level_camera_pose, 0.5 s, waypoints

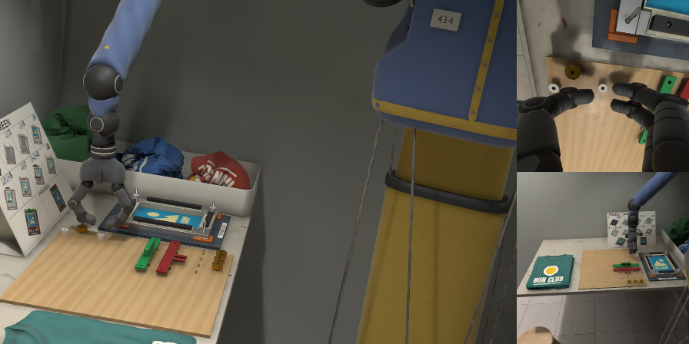R -281 755 1917, 7 100 0, 100 -7 -2, 26, tips 0 -25 158, 15 23 160, -15 24 160. Camera 803, 4 28 96, 99 -15 0
R430689729507600500600493498026t500500500i500500500m500500500

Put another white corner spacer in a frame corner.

R429697729507600500600493497026i500499500m500499500
